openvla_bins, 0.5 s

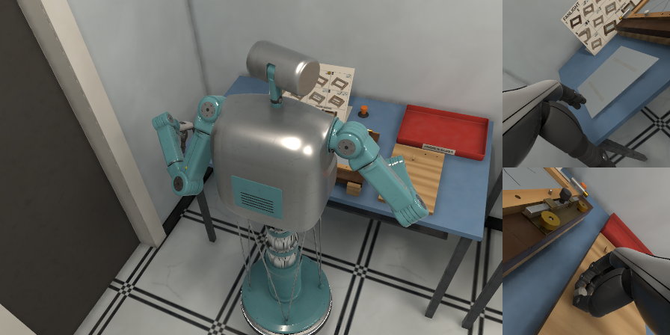R 595 53 1767, 9 70 71, 41 -68 61, 7, tips 15 35 124, 24 57 125, 6 56 125. L -273 -113 1826, 9 69 72, -42 68 -60, 96, tips 15 12 123, 21 -106 124, 4 -106 125. Base. Camera 1401, -9 -69 -72

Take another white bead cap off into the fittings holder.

128 130 130 128 128 128 0 127 127 129 128 128 128 128 129 129 128 128 128 128 128 128 255 128 128 128 128 128 128 128 128 128 128 128 128
